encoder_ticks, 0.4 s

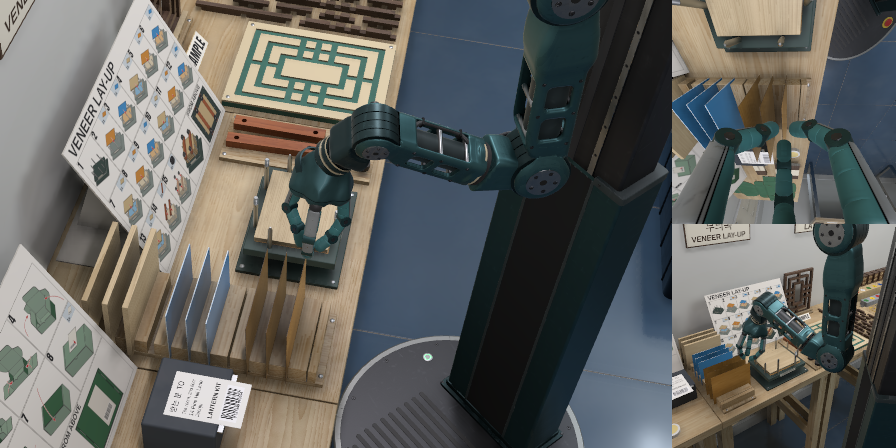R joints 29 -12 128 -18 -83 -128, 338 -139 178, 24 14 -96, -21 97 9, 16, tips 0 -16 152, 14 8 152, -14 8 153. Torso joints 828. Base. Camera 1066 694 1487, -45 -48 -75, -78 62 7
2373,1912,3506,1846,1105,597,16,0,-16,152,14,8,152,-14,8,153,828,0,0,2048

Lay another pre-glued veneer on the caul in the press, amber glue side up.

2185,1995,3402,1790,1122,418,16,0,-16,152,14,9,153,-14,9,153,828,0,0,2048
